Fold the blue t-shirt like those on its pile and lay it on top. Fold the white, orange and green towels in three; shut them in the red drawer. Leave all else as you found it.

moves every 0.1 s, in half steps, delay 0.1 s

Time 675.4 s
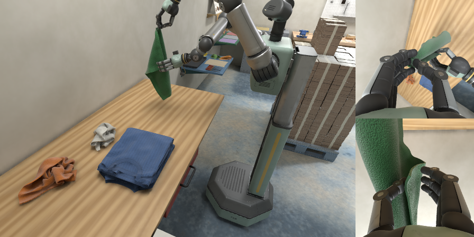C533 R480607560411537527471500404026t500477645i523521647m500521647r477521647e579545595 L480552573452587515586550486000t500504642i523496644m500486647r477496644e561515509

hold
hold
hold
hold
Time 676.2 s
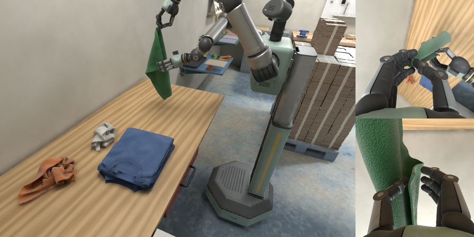C533 R480607560411537527471500404026t500477645i523521647m500521647r477521647e579545595 L480552573452586515586550486000t500504642i523496644m500486647r477496644e561515509

hold
hold
hold
hold
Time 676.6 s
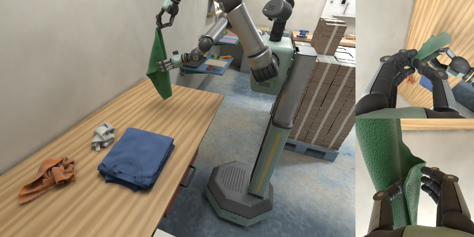C533 R480607560411537527471500404026t500477645i523521647m500521647r477521647e579545595 L480552573452586515586550486000t500504642i523496644m500486647r477496644e561515509

hold
hold
hold
hold
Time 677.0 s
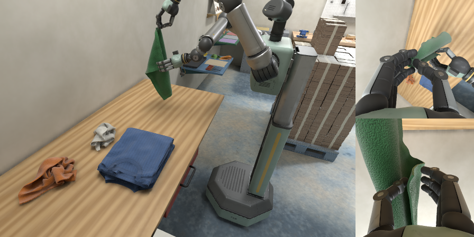C533 R480607560411537527471500404026t500477645i523521647m500521647r477521647e579545595 L480552573452586515586550486000t500504642i523496644m500486647r477496644e561515509

hold
hold
hold
hold
